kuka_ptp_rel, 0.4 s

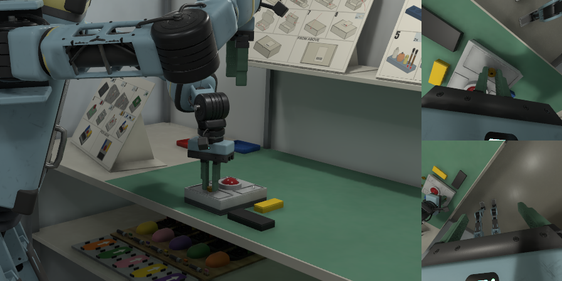R joints 109 35 -67 102 -82 113 -111, 445 -168 1172, 0 0 -100, 0 -100 0, 110. L joints 90 35 -101 100 -107 74 124, 444 160 839, 1 1 -100, -83 56 0, 17. Torso joints 484. Base. Camera 211 -1503 1362, 13 96 -23, 99 -13 2

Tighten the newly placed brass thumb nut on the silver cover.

R: PTP_REL {A1 -0.18, A2 0.07, A3 -0.08, A4 -0.01, A5 -0.07, A6 -0.11, A7 -0.10}
L: PTP_REL {A1 3.06, A2 -0.86, A3 -4.42, A4 -0.21, A5 2.13, A6 -2.77, A7 -48.60}
L: GRIP(11.7)
